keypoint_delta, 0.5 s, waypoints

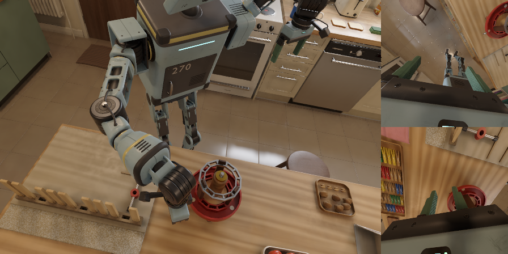R 17 739 229, 1 100 0, -28 0 96, 37. L 409 492 750, 0 100 0, -87 0 -50, 110. Base. Camera 986, 7 79 61, 100 -9 0

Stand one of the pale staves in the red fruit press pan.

R374544523476501500525500503 L500500500500500500500500500 B500500500
